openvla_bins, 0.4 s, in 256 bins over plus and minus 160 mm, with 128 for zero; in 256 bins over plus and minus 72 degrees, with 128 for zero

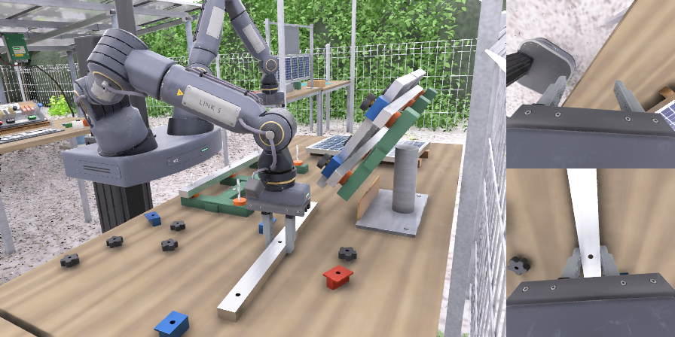R 51 145 721, 5 96 29, -91 -7 42, 30. L 73 -186 1512, 6 96 29, 100 -6 -3, 80. Base. Camera 362, -5 -96 -29

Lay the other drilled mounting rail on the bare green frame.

127 111 123 128 128 128 0 128 128 128 128 128 128 185 128 128 128
